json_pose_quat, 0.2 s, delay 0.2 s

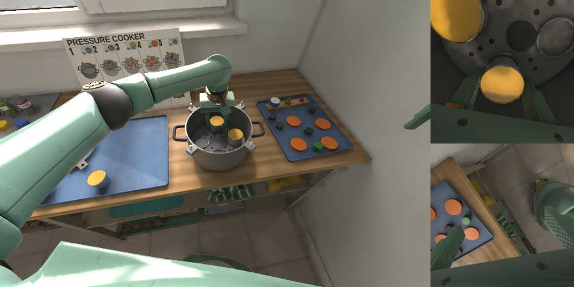R 419 -400 1028, 0 1 -100, -100 -1 0, 110. L 595 66 845, 1 -1 -100, -21 98 -1, 53. Base. Head 8 54. Camera 158 10 1315, 58 8 -81, 14 -99 0
{"right": {"position": [0.419, -0.400, 1.028], "rotation": [0.003, -0.709, 0.705, 0.001], "gripper": 0.110}, "left": {"position": [0.595, 0.066, 0.845], "rotation": [0.003, -0.107, 0.994, -0.003], "gripper": 0.053}, "base": [0.000, 0.000, 0.000], "head": [0.141, 0.944]}

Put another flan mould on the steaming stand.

{"right": {"position": [0.419, -0.400, 1.029]}, "left": {"position": [0.596, 0.066, 0.837], "gripper": 0.043}}
